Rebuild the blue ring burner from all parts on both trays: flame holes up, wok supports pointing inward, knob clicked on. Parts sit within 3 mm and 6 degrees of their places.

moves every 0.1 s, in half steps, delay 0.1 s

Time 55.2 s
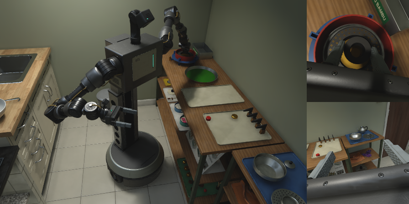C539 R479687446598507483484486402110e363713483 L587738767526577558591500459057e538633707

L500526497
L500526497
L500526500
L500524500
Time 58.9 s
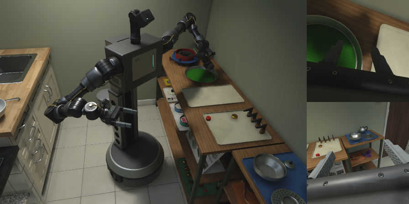C539 R479687446598507483484486402110e363713483 L640741659563577513521499402064e575645695

L529508373500528500500
L528506372500528500500
L524506373500530500500
L519506372500530500500
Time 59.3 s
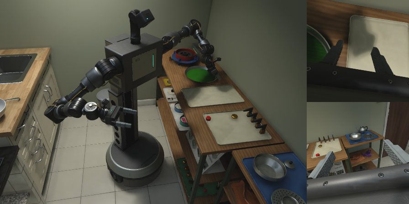C539 R479687446598507483484486402110e363713483 L645742637564577502504499400064e584654690

L515506374500528500500
L512506371499528499500
L511506370499528499500
L508508372500528500500
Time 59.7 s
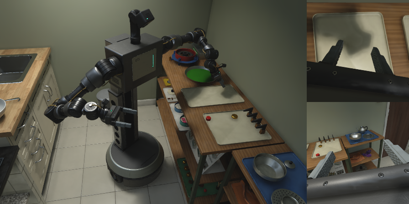C539 R479687446598507483484486402110e363713483 L648743612563577489484499401064e594667680

L508506372500528500500
L508506372500530500500
L508506372499528499500e536542424
L507506371499528499500
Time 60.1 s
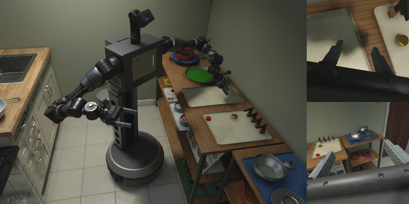C539 R479687446598507483484486402110e363713483 L650745587560577477465499406064e602679667

L505506373500528500500
L507504371500530500500
L507506371500528500500
L505504384499526499500
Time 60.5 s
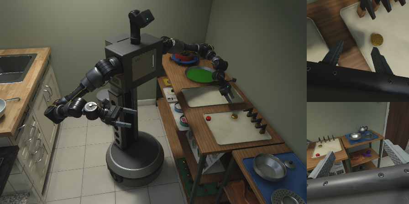C539 R479687446598507483484486402110e362713483 L651746561554577466448499415064e609687650

L505504405499522499500
L503502439499514499500
L501502470
hold
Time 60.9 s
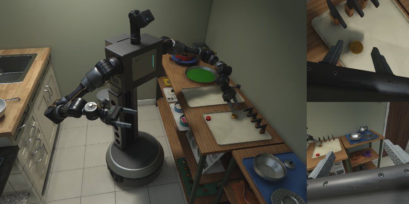C539 R479687446598507483484486402110e363713483 L652747544550577459437499422064e611691635

L500498503500500500500
hold
hold
L508520491
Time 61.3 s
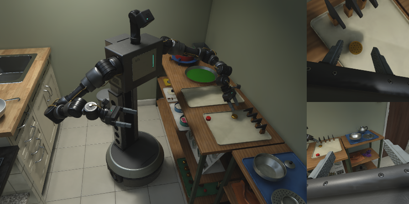C539 R479687446598507483484486402110e363713483 L652747545550577459437500422064e611691636

L515542484
L514564485
L510570490
L507562496
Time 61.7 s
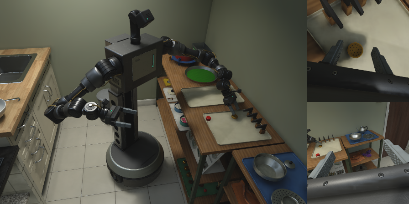C539 R479687446598507483484486402110e362713483 L654755542550577459437499422064e611694633

L507546496
L506522497
L501508499
hold
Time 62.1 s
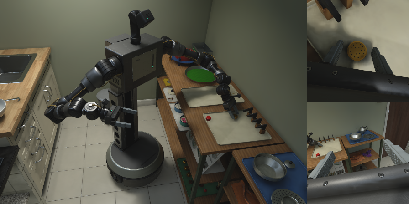C539 R479687446598507483484486402110e363713483 L656763541550577459437499422064e609699632

L500500500501502499460
L500498500501500499460
L500498500500500500460
L500498500500500500460
L501500501500500500460
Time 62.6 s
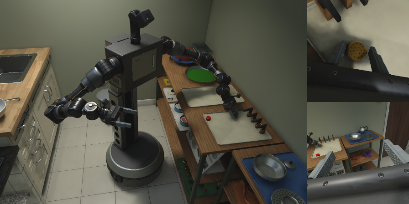C539 R479687446598507483484486402110e363713483 L655763541550577459437500423043e609699632

L500500500500500500490
L500500500500500500490
L500500500500500500490
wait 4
L499474510500498500500
L498450528500494500500
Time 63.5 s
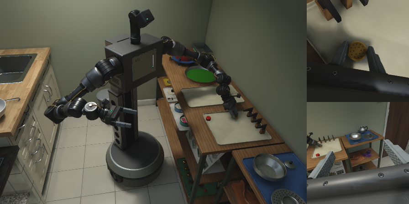C539 R479687446598507483484486402110e363713483 L655763541550577459437500422043e609699632

L497444564500484500500
L490460598500478500500
L490474621500472500500
L489484625500472500500
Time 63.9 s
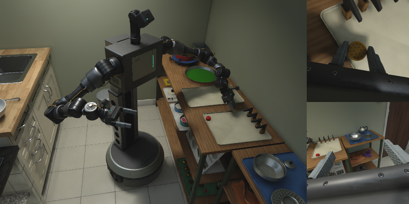C539 R479687446598507483484486402110e363713483 L654754555554576465446500416043e609694640

L492488625500470500500
L491490623500470500500
L491488623501470501500
L489488625501470501500
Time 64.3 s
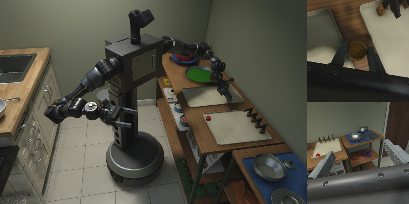C539 R479687446598507483484486402110e363713483 L653751579560576476464500407043e606687657

L489488628501470501500
L489488625500472500500
L488486623500472500500
L488486623500472500500
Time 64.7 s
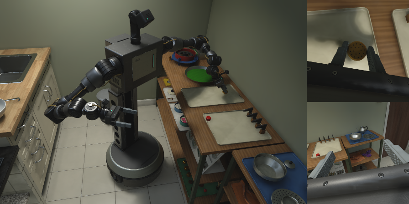C539 R479687446598507483484486402110e363713483 L650749604563577489483500402043e600678671

L486486622500470500500
L483488625500470500500
L481488622500470500500
L476486624501470501500
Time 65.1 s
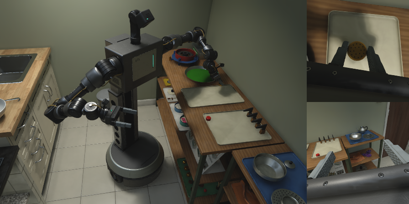C539 R479687446598507483484486402110e363713483 L647746628564576501503499400043e592666682

L473486621501470501500e453436538
L472486620501470501500e453440535
L469486620500470500500e449440534
L466488620500472500500
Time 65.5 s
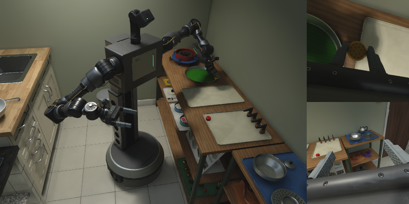C539 R479687446598507483484486402110e363713483 L642744652562577515523500403043e583653690

L462488621501470499500
L459486618500470500500
L456486616500470500500
L454486616501470501500
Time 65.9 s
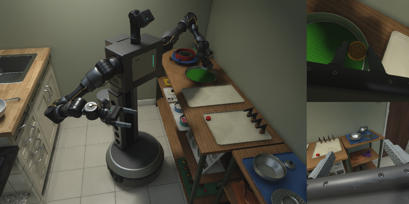C539 R479687446598507483484486402110e363713483 L635741675558577527542500409043e574641695

L452486614501470501500
L449486615500470500500e451464514
L445486613500472500500e451470514
L442486610500472500500e452470513
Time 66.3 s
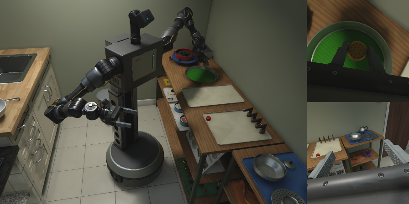C539 R479687446598507483484486402110e362713483 L625739698552577538559500420043e565633698

L441486612501470501500e455470510
L442486608500470500500e459478508
L442486608500470500500
L439486611501470499500
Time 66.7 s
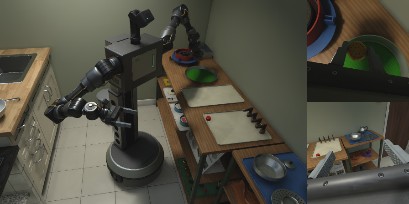C539 R479687446598507483484486402110e363713483 L612736722542577548576500435043e554626700

L441486609503472500500
L439486608501472501500
L439486608500470500500
L439486608500470500500e472502509
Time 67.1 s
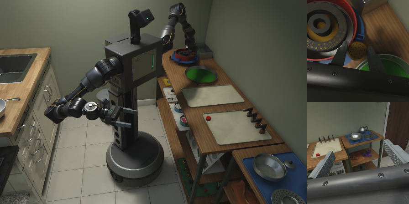C539 R479687446598507483484486402110e363713483 L600734744531577556587500451043e548624701

L439488608500470500500e475510512
L442494602500472500500
L454510580500478500500
L470524555501484501500
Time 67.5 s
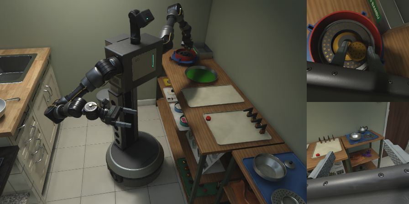C539 R479687446598507483484486402110e363713483 L589733763521577561595500468043e544627704

L487522526
hold
hold
hold
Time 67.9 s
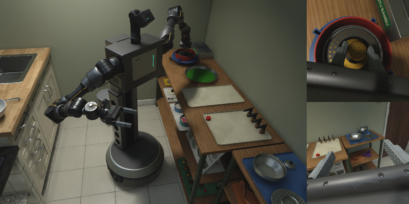C539 R479687446598507483484486402110e363713483 L588736767518577562596501471043e546630704

L499498499
hold
L500502500
L500508500
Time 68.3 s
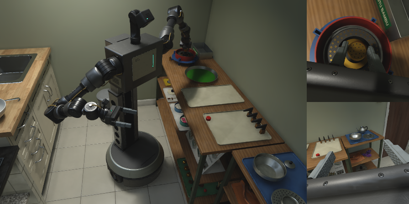C539 R479687446598507483484486402110e363713483 L587736767518577562596501471043e546630704

L500516500500500497500
L500522500
L500524500
L501524499
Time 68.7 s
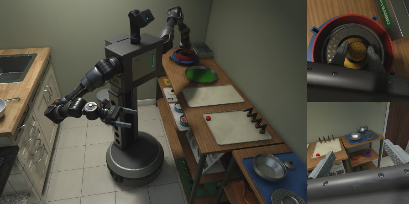C539 R479687446598507483484486402110e363713483 L587740767519576562596499471043e546633705

L501522499
hold
L497504500
hold
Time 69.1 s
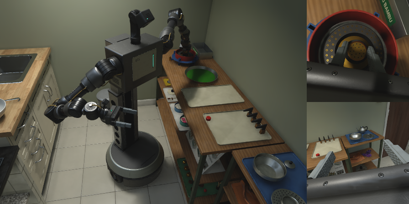C539 R479687446598507483484486402110e363713483 L588743767519576562596499471043e547635706

hold
hold
L500502500500500500513
hold
hold
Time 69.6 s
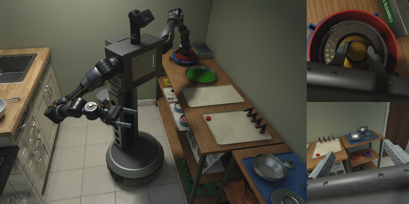C539 R479687446598507483484486402110e363713483 L587743767519576562596500471045e547635706

hold
L504484498
L510456495500502500500
L529440484500506500474
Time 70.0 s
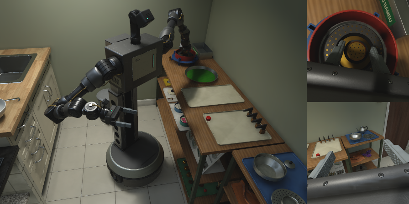C539 R479687446598507483484486402110e363713483 L588741767519576562596499471056e547635706

L561448462500512503500
L589466444499516504500
L604478436500518506500
L604486436500518506500e545500482
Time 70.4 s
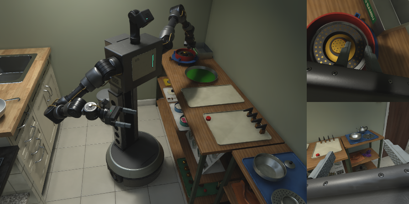C539 R479687446598507483484486402110e363713483 L600732759523577560593501463030e550628702

L600492432499520504500
L596494428499520501500
L593498423500518503500
L591502418500516503500
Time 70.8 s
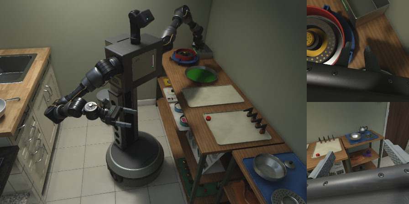C539 R479687446598507483484486402110e363713483 L620730745528578556587503452030e559628699

L591506416500518503500
L587506414500518500500
L581506412500516500500
L578502409500516500500e539534488
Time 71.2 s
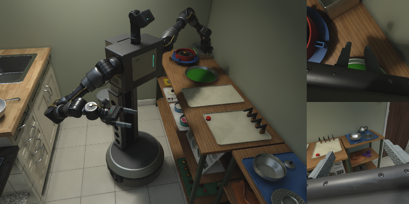C539 R479687446598507483484486402110e363713483 L639731726534578552580505441030e571633694

L577504405500516500500
L575504403499516499500
L570506401500516500500
L567504398500516500500
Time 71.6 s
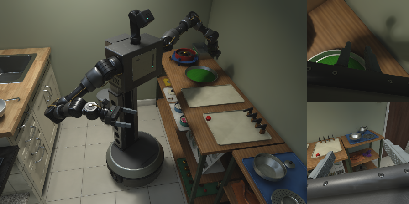C539 R479687446598507483484486402110e363713483 L652732710538579548574505433030e577639692

L561504395499514499500
L557504394499514499500
L552504393500514497500
L549504390500514497500
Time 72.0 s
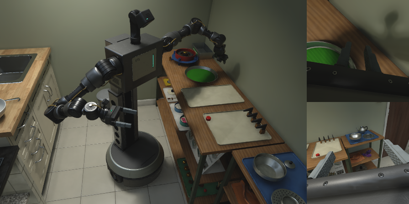C539 R479687446598507483484486402110e363713483 L664733689543579544567504426030e586650688

L545504386499514499500
L538504384500514500500
L532504382501514499500
L528504386500514497500e541556442
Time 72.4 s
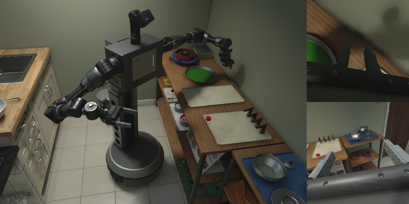C539 R479687446598507483484486402110e363713483 L672734667548579539560504420030e594666681

L524504396499512499500e539524441
L521500402499512499500e537504444
L521502396500512497500e538498440
L524502388500514497500e539498427
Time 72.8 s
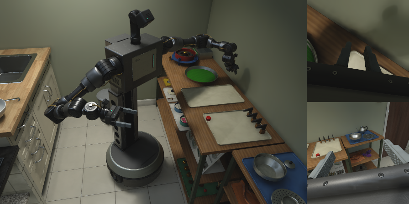C539 R479687446598507483484486402110e363713483 L677734646552578535553503415030e602674669

L528504380499514499500e539502421
L527504379499514499500e536498418
L525504381499512499500e535490417
L524502382500512497500
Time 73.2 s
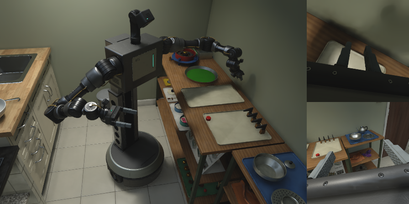C539 R479687446598507483484486402110e363713483 L683735620556578529544501410030e611673650

L522502381500514497500
L518504379499514499500
L518504379499514499500
L515504379499514499500
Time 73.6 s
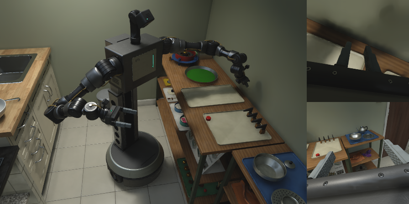C539 R479687446598507483484486402110e362713483 L687736600559577524537501407030e615674637

L507504380500514497500
L495502380500514497500
L484502380500514497500
L474502382500514497500
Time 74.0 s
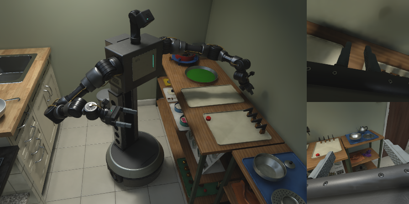C539 R479687446598507483484486402110e362713483 L688736576562576518528500404030e616675619

L466504385500514497500
L462504389499512499500
L466504405500512500500
L476502430500508500500
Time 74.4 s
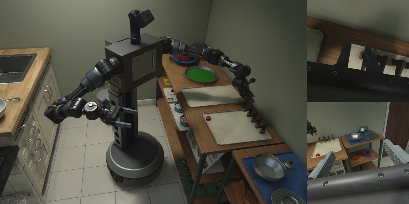C539 R479687446598507483484486402110e362713483 L681737553564576512519500402030e615676603

L486500462
L494500486
hold
hold
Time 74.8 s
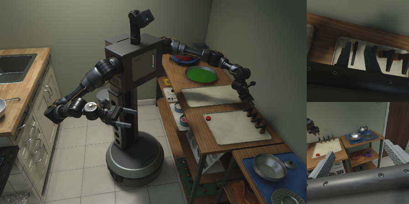C539 R479687446598507483484486402110e362713483 L679737546565576511517500401030e613677596

hold
L507520501
L514542502500502500500
L519558507
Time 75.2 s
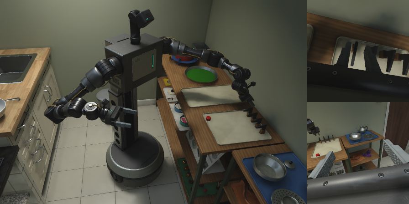C539 R479687446598507483484486402110e362713483 L679739546565576511517500401030e613677596

L520558505
L517554505
L514546502
L510528501
